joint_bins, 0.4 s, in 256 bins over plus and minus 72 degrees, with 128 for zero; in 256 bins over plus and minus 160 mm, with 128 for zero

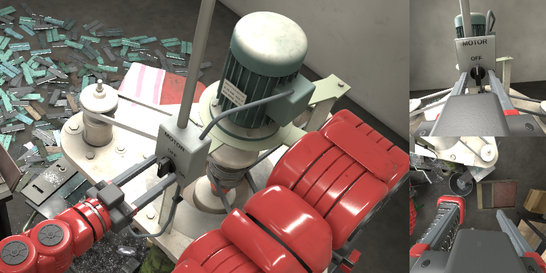R joints 81 37 -33 5 23 -39 -6, 579 -417 1280, 0 0 -100, 0 -100 0, 80. L joints -29 6 -10 18 -107 -9 88, 683 -125 1110, 99 -12 0, -12 -99 0, 41. Torso joints 877. Camera 182 -433 1938, 58 28 -77, 60 -78 17

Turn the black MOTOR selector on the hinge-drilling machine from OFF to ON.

128 128 128 128 128 128 128 255 128 128 128 128 128 128 127 132 128
